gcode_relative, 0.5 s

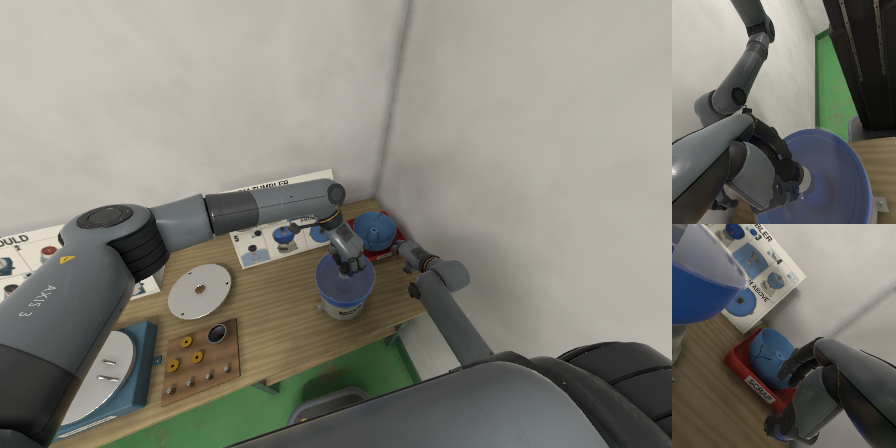R 468 -335 118, 30 -8 -95, 94 17 29, 46, tips 17 15 123, 26 78 124, 6 78 124, -13 40 67. L 439 -125 218, 0 1 -100, 80 61 0, 26, tips 16 -27 123, 26 -70 124, 6 -69 125, -14 -42 56. Base. Head -14 49. Camera 125 -19 769, 64 -16 -75, -25 -97 0

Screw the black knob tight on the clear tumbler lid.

T2 G91 G1 X-0.1 Y-1.9 Z-0.1 A-0.5 B-0.3 C-43.6 S11.1
